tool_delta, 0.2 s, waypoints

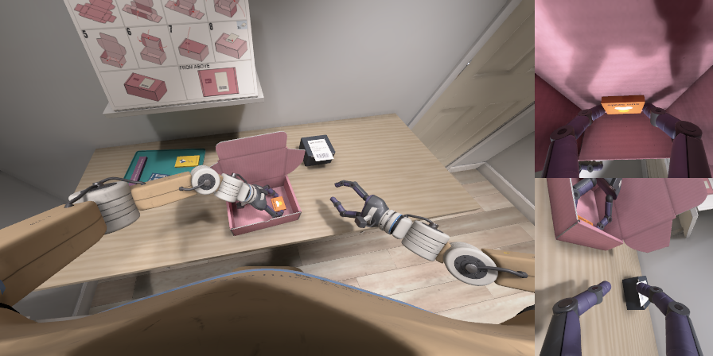R 224 507 281, -57 38 73, 12 -84 53, 36, tips 0 -27 146, 0 26 146. L 39 613 296, 64 75 16, -24 0 97, 53, tips 0 35 146, 0 -35 146. Base. Head 0 56. Camera 1471, 0 83 56, 100 0 0

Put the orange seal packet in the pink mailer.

R500500500500500500500t500500500i500500500 L501500501500500500528t500517500i500484500 B500500500
